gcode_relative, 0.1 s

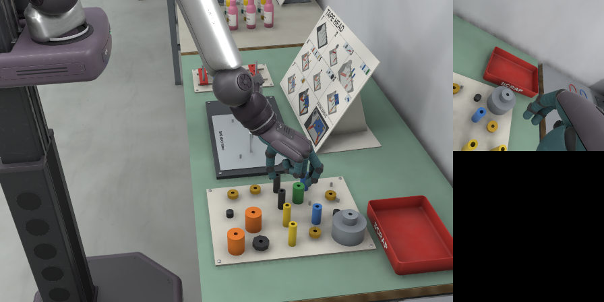R 529 -335 179, 0 0 -100, 95 -32 0, 59, tips 15 10 124, 24 84 125, 6 84 125, -10 40 66, -22 39 60. Base. Camera 330 -1174 845, 7 82 -57, 99 -11 -3

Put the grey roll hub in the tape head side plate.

G91 G1 X19.2 Y-0.6 Z-11.2 A0.0 B0.1 C-1.7 S59.8
